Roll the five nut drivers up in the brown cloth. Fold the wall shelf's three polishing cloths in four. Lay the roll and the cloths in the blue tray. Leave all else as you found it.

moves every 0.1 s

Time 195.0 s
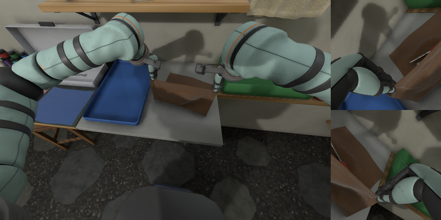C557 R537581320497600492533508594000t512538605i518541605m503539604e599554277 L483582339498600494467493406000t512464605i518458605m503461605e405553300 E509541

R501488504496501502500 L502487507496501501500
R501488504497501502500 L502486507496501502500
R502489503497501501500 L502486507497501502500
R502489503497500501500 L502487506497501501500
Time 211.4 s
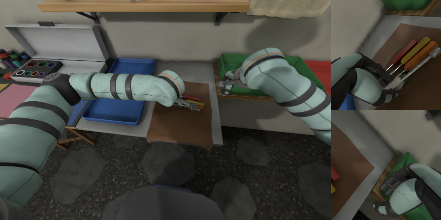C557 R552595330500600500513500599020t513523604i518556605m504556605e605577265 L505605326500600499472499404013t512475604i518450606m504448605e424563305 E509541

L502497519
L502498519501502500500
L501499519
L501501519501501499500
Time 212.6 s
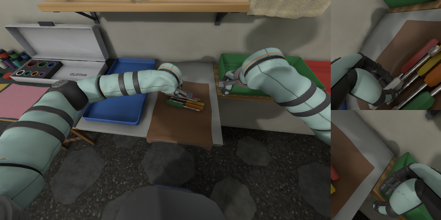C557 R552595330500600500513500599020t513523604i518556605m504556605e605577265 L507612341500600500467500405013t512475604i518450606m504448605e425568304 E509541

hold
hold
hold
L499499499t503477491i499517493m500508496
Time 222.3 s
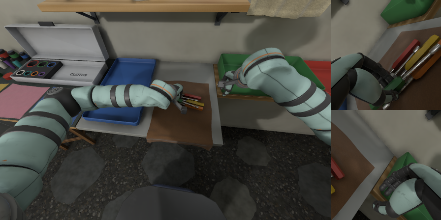C557 R552595330500600500513500599020t513523604i518556605m504556605e605577265 L507611334508598516458518411016t512477605i518449606m503448606e419573302 E509541

Lt500501500i500498500m500498500
Lt500501500i500498500m500498500
Lt500504499i500494499m500495499
Lt501503499
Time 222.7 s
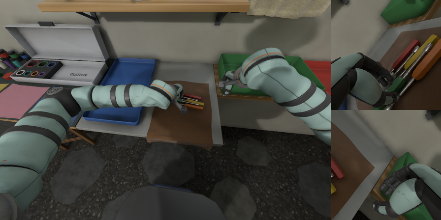C557 R552595330500600500513500599020t513523604i518556605m504556605e605577265 L507611334508598516458518411022t512479604i518445605m503444605e419573302 E509541

Lt501501500m500497500
hold
Li499500500
hold
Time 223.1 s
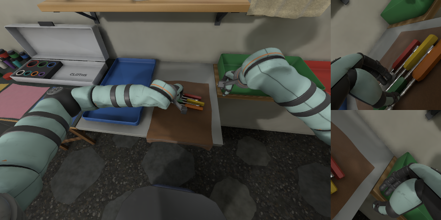C557 R552595330500600500513500599020t513523604i518556605m504556605e605577265 L507611334508598516458518411025t512480605i518442605m503442605e419573302 E509541

hold
R499498502 L500493498t500498500
R498499506 L500487497t501493499i500503500m500502500
R497499509 L499483498t500498500i500501500
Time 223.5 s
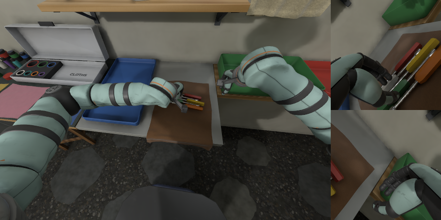C557 R551596333500600500513500599020t513523604i518556605m504556605e604577266 L507608334508598516458518411020t513476604i517444605m503443605e419572302 E509541

R497499511500501500500e489505507 L498482498t501495499i500503500
R496500513 L497486501499498501500t500501500i500501500
R495501515 L495490505498496501500
R495502515 L492493511497495501500i500499500
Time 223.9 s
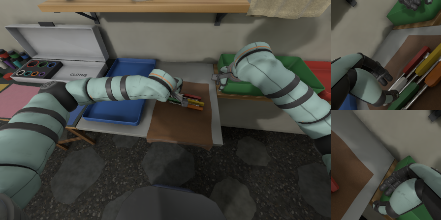C557 R549597339500600500514500599020t513523604i518556605m504556605e600578269 L505603336506599514462515409019t513476604i517445605m503444605e419568303 E509541

R494502515 L488495516497495501500
R493503514 L484496520497495502500t500501500
R493503514 L483496523497495501500
R493503514 L484496524498494501500
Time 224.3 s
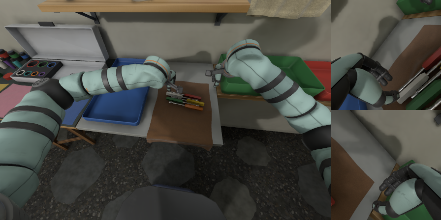C557 R547599346500600500514500599020t513523604i518556605m504556605e595579273 L498602345504599509469510405020t513477604i517444605m503444605e416565303 E509541

R493504513 L484497523498494501500
R495505513 L487498522497495501500
R495506513 L489500520497495501500
R496507512 L491503519497494501500
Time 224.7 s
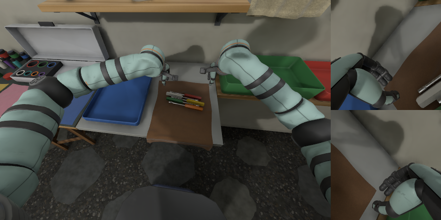C557 R544602353500600500514500599020t513523604i518556605m504556605e590579276 L493603355501600505477505403020t513477604i517444605m503444605e416564303 E509541

R496508511 L492506519498494501500
R497508510 L492507518498495501500
R497508509 L493507516498496500500
R498506507 L496506512499497500500
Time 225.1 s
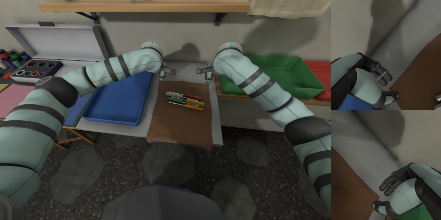C557 R543606357500600500514500599020t513523604i518556605m504556605e586580277 L490606363500600501484501401020t513477604i517444605m503444605e419565304 E509541

R499504504 L497504508499497500500
L498501503
R500499499
hold
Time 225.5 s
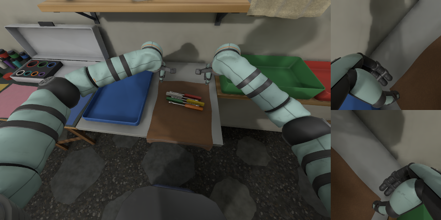C557 R543607358500600500514500599020t513523604i518556605m504556605e585580278 L489607365500600500486500401020t513477604i517444605m503444605e420565304 E509541

hold
R500500499 L500501500
R500503500 L500504501
R501506500 L500506501
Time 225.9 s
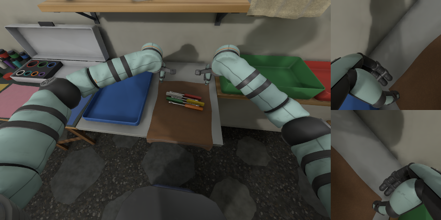C557 R543609359500600500514500599020t513523604i518556605m504556605e585581278 L489609366500600500486500401020t513477604i517444605m503444605e421566304 E509541

R502508501 L500508502
R501509501 L500509502
R501509500 L499508502
R501507500 L499506501
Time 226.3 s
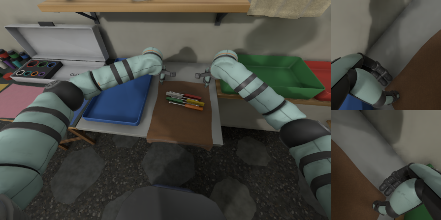C557 R543614359500600500514500599020t513523604i518556605m504556605e584582277 L489613367500600500486500401020t513477604i517444605m503444605e422568303 E509541

R501504500 L499505501
hold
R500499499
hold
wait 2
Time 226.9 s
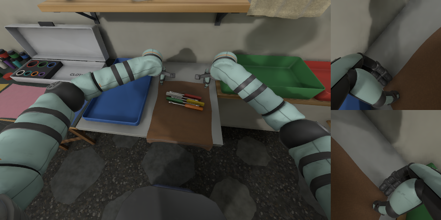C557 R544615360500600500514500599020t513523604i518556605m504556605e584583277 L489615367500600500486500401020t513477604i517444605m503444605e422569303 E509541

L500498499500500501500
R500499499 L500499499
R500500499
L500499498
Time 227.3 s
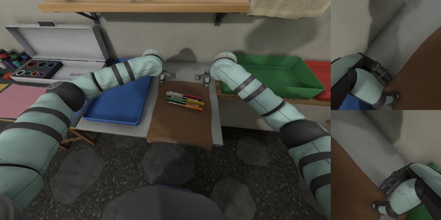C557 R544615360500600500514500599020t513523604i518556605m504556605e584583277 L489615367499600500486500401020t513477604i517444605m503444605e422569303 E509541

L500499498
R499499498
R500500498 L500499499
hold
R500499499
Rt500505499i500497499m500499500
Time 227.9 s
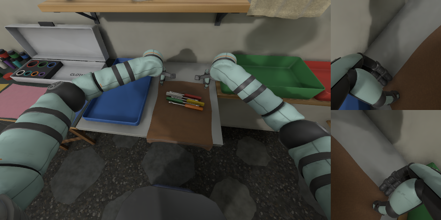C557 R544615360500600500514500599020t513523604i518556605m504556605e584583277 L489615367499600500486500401020t513477604i517444605m503444605e422569304 E509541

Rt501510497i500494498m500497499
Rt501512497i500493498m500496499
Rt502515495i500491497m500495498 Lt500496500i500504500m500505500
R500499498t502519492i499487496m500493498 L500499498
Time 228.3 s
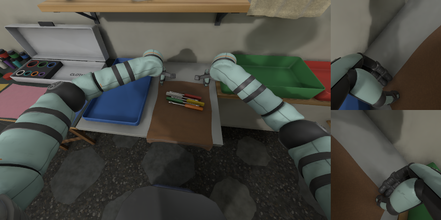C557 R544616360500600500514500599002t514535601i518548603m504552603e584583277 L489615367499600500486500401019t513476604i517445605m503445605e422569303 E509541

R500499497t499490504i500506503m500502502 L499500497t500496500i500504500m500505500
R500499497t499491505i500504503m500500502 L499500497t500496500i500505500m500505500
R499498497t499494504i501501502m500499502 L500499497m500505500
R500499500t500501501i500498501m500497501 L500498500t500496500i500505500m500505500
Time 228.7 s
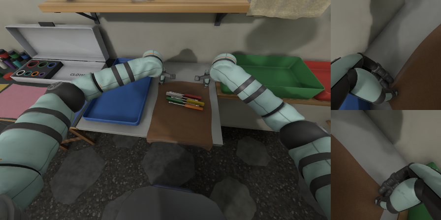C557 R544616359500600500514500599006t513531604i518549605m504550605e585584277 L489615367499600500486500401008t513471604i517451605m503452605e422569304 E509541

Rt500504500i500496500m500496500 Lt500496500i500505500m500505500
Rt500504500i500496500m500496500 Lt500496500i500505500m500505500
Rt500504500i500496500m500496500 Lt500496500i500505500m500505500
Rt500504500i500496500m500496500 Lt500495500i500505499m500505500
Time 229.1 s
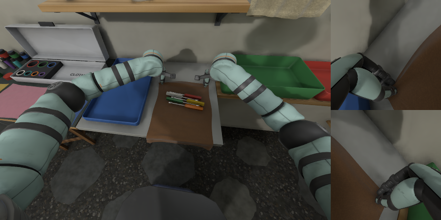C557 R544615360500600500514500599000t513533605i518545605m504546605e584583277 L489615367499600500486500401000t513468605i517455606m503457605e422569304 E509541

Rt500505500i500495499m500495500 L500499499t500495500i500506498m500505500
Rt500506500i500495499m500495500 Lt500493499
Rt500506499i500495499m500495500 Lt501487495i499509497m501505497
Rt500508498i499496499m500498499 Lt502475489i498516493m501508495
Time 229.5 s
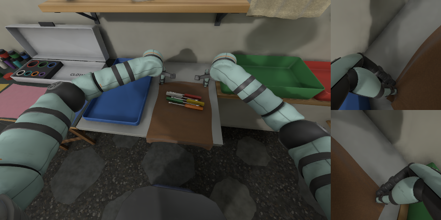C557 R544615360500600500514500599000t513535606i518543606m504541606e584583277 L489615367499600500486500401000t513468606i518457606m503460606e422569304 E509541

Rt502521493i498487495m500494497 Lt504467483i497522489m501511493
Rt504531486i497481491m501491495
Rt505534483i498479489m501490494
Rt506532483i498479489m502490495
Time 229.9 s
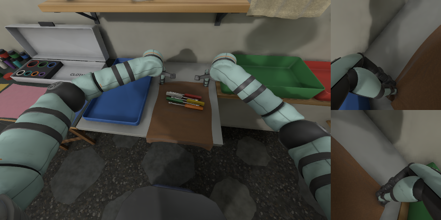C557 R544616360500600500514500599000t511540604i518540605m503538605e584583277 L489615367499600500486500401000t513468606i518459605m504464604e422569304 E509541

hold
hold
hold
R500497498 L500496498
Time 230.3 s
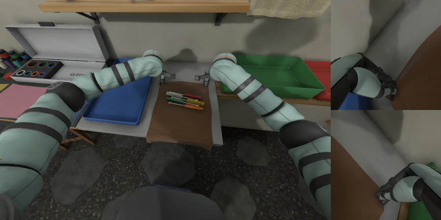C557 R544615360500600500514500599000t511542604i518540605m503537605e584583277 L489615367499600500486500401000t513468606i518459605m504464604e422569304 E509541

R500494497 L500493497
R500491497 L500492496
R500490497 L499492496
L499494497
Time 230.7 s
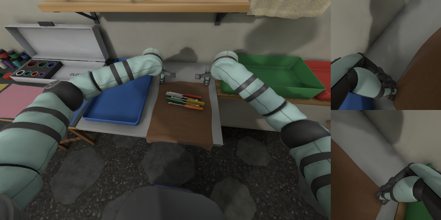C557 R544613359500600500514500599000t511542604i518540605m503537605e585583276 L489613366499600500486500401000t513468606i518459605m504464604e421568303 E509541

hold
Rt501495500i500502500m500504500
Rt500495500i501502501
Rm500504501 L500498499
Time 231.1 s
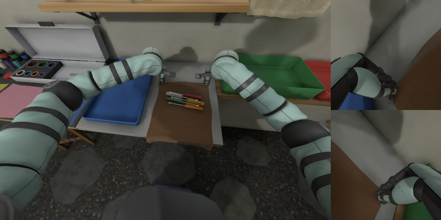C557 R544613359500600500514500599000t512539604i519544606m503539604e585583276 L489612366499600500486500401000t513468606i518458605m504464604e421568303 E509541

Rt499495500i501500500m499504501 Lt503470485i497518491m500506496
Rt499489501i501506502m499509502 Lt501485493i499505497m499495500
Rt499482500i501514501m499517501 Lt500506499i500489501m499484502
Rt500481500i499516500m500517501 Lt499515499i499486499m499475503
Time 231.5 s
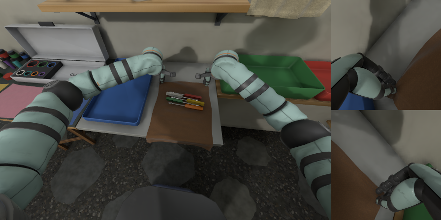C557 R544613359500600500514500599006t511530604i520549607m502548606e585583277 L489612366499600500486500401000t513466604i518455606m504458604e421568304 E509541

Ri500512499m501512500 Lt499518500i499482499m500479501
Rt501494500i498507499m501507500 Lt499512500i500488499m500489499
Lt500504500i500494500m500497499
hold
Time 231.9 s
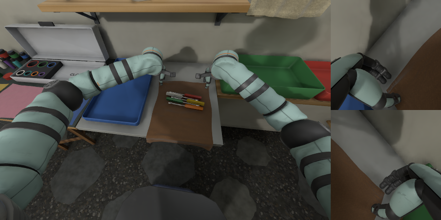C557 R544613359500600500514500599031t512518604i518561606m503561606e585583277 L489612366499600500486500401031t513482604i518439605m503439605e421568303 E509541

Ri499499499m500500499
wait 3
R499500499 L500500498500500499500
R498502499 L500503497
R498503499 L500504496
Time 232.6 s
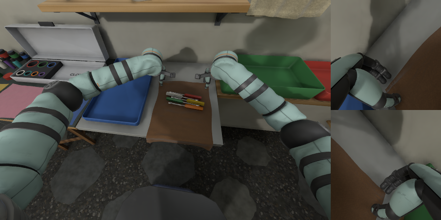C557 R543614359500600500514500599030t512518604i518560605m503561605e585583277 L489613366500600500486500401031t513482604i518439605m503439605e421568303 E509541

R498502499 L500503496
R498502499 L500502497501500500500
R498503499 L499502497
L499501497
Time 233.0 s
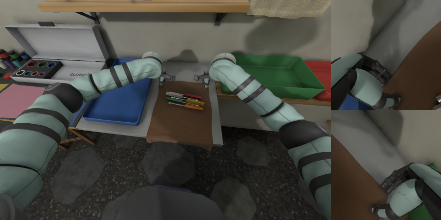C557 R543615359500600500514500599030t512518604i518560605m503561605e584584277 L489615365500600501486501401031t513482604i518439605m503439605e420570303 E509541

L500500498
Rt501502500i500499500
Rt501507500i500496500m500498500 Lm500501500
Rt501510498i500494499m500497499
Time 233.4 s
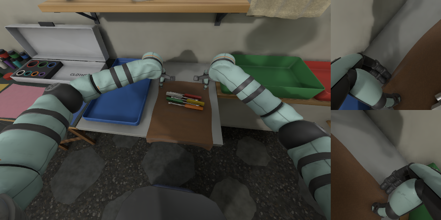C557 R543615359500600500514500599027t513520604i518559605m503560605e584584277 L489615365500600501486501401030t513482604i518439605m503439605e420570303 E509541

R500500499t501508499
Rt500503500m500498500 L500500499
R500500499t499492501i500507501m500503501 L500501499
R500498499i500508502 L500499499
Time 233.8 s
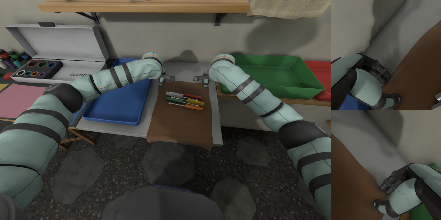C557 R543616359500600500514500599019t513525603i518555604m503558604e584584277 L489615365500600501486501401030t513482604i518439605m503440605e420570303 E509541

Rt499491501i500509501m500504501 Lm501500500
Rt500496501i500506501
Rm500501501
hold
Rt500502500
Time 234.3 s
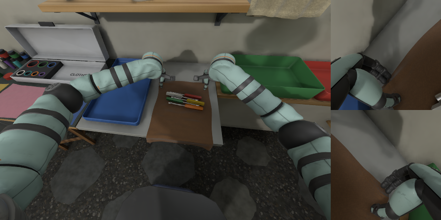C557 R543615359500600500514500599032t512517605i517563606m503561605e584584277 L489615365500600501486501401030t513482604i518439605m504440605e420570303 E509541

R500500499t500506500i500495500m500495500 Lt500495500i500504500m499505500
R500501498i500494500m500494500 L500500498
Rt500505500i500493500m500494500 Li500504500
R500502497t500505500i500493500m500494500 L499501498t500496500i500504500m500505500
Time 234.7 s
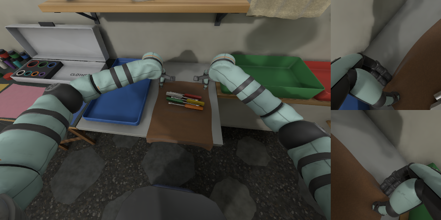C557 R543615359500600501514499599022t513522605i517558606m503556605e584584277 L489615364500600501486501401022t513478604i518443605m503444605e420570303 E509541

Ri500493500m500494500 L499501498t500496500i500504500m500505500
R500502498t500505500i500493500m500494500 L500501498t500496500i500504500m500505500
R500502498t500505500i500493500m500494500 L500502499t500496500i500504500m500505500
R500501498t500506500i500493500m500494500 L500502499t500495500i500504500m500505500
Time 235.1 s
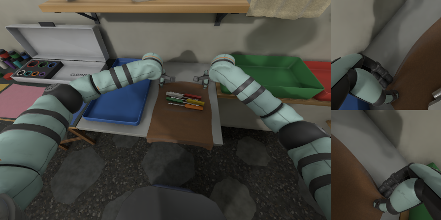C557 R542615359500600501514499599010t513527605i517550606m503549606e584584277 L489616364500600501486501401014t512475605i518447605m503450605e420570303 E509541

R500502498t500506500i500493500m500494500 L499502498t500495500i500504500m500505500
R500502498t500506500i500492499m500494500 L499501498t500495500i500504500m500505500
Rt500507500i500492498m500494500 Lt500495500i500504500m500505500
R500501499t500508500m500494500 Lt500494500i500504500m500505500
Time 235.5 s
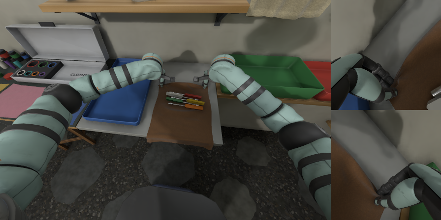C557 R542615358500600501514499599000t513531606i518544606m503542606e584584277 L489615364500600501486501401004t512471605i518452605m503456605e420570303 E509541

Rt501510496i500493497m501496498 L500502500t500494500i500504500m500505500
R501502499t502523491i498485494m501492496 Lt500493499i500504500m500505499
Rt504535484i497478489m502488493 L500502499t500498499i500505500
Rt504536483i496478488m501487493 Li500505499m500502499
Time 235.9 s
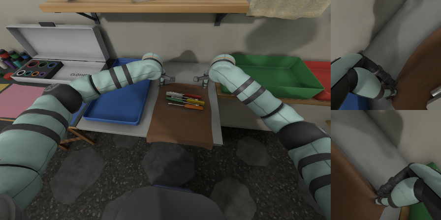C557 R542615358500600500514500599000t512532606i519541605m503540606e584584277 L489615364500600501486501401000t512469606i518456606m503459606e420570303 E509541

Li500506498
Rt505536482 Lt501489497m501504498
Lt502478492i499511495m501507496
Lt504468485i498517491m501510494
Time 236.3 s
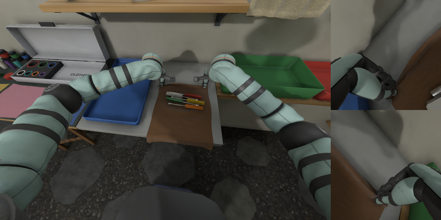C557 R542615358500600500514500599000t512533606i518541605m504541606e585584277 L489615363500600501486501401000t513469605i519458605m503459605e420570303 E509541

Lt504468484i496518491m501511494
Li496517491
Li497518490
hold
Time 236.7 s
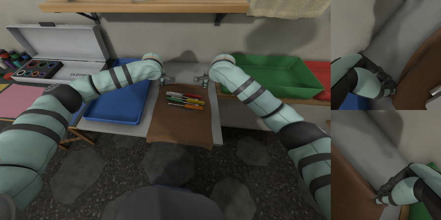C557 R542615358500600500514500599000t512533606i518541605m504541606e585584277 L489615363500600501486501401000t512466605i518459605m504460605e420570303 E509541

hold
hold
hold
hold
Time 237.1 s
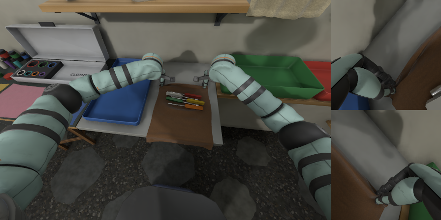C557 R542615358500600500514500599000t512533606i518541605m504541606e585584277 L489615364500600501486501401000t512466605i518459605m504460606e420570303 E509541

hold
hold
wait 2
R501501501 L500501502
R501500504 L500500505
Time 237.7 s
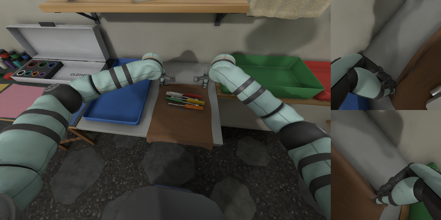C557 R542615358500600500514500599000t512533606i518541605m504541606e584584277 L489615364500600501486501401000t512466605i518459605m505460606e420570303 E509541

R501499507 L501499508
R502498508 L501498509
R502497509 L501497511500500500500
R502497510 L502496512
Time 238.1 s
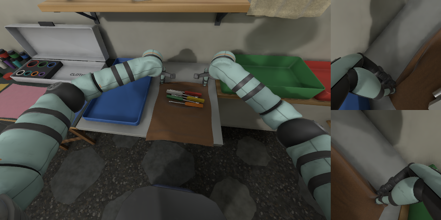C557 R543615362500600500514500599000t512533606i518541605m504541606e583583278 L489615368500600500486500401000t512466605i518459605m505460606e422569303 E509541

R502497511 L502496512
R502496511 L502496512
R502496511 L502496512
R502497510 L502497512
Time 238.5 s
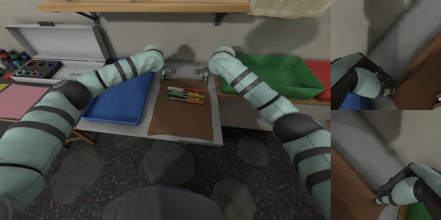C557 R544614367500600500514500599000t512533606i518541605m504541606e579580280 L490614374500600500486500401000t512466605i518458605m505460605e427568304 E509541

R502497509 L501498511
R501498509 L501498510
R501498507 L501498507
R501498504 L501498504
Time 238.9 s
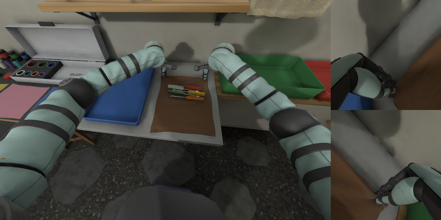C557 R545614371500600500514500599000t512533606i518541605m504541606e576578282 L491613378500600500486500401000t513466605i518458605m505460605e431568305 E509541

L500498502
hold
hold
hold
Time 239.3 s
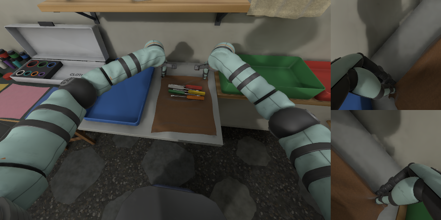C557 R545614372500600500514500599000t512533606i518541605m504541606e576577282 L491613379500600500486500401000t512465604i518457605m505460605e432567305 E509541

hold
hold
hold
hold
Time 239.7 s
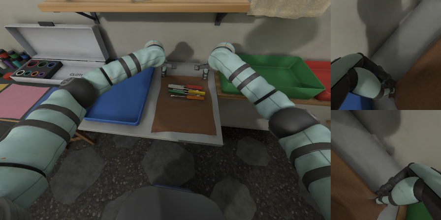C557 R545614372500600500514500599000t512533606i518541605m504541606e576577282 L491613379500600500486500401000t512465604i518457605m505460605e432567305 E509541

hold
R500496497 L500496498
R500493497501500500500 L500493497501500500500
R500490496502500500500 L500490496502500500500
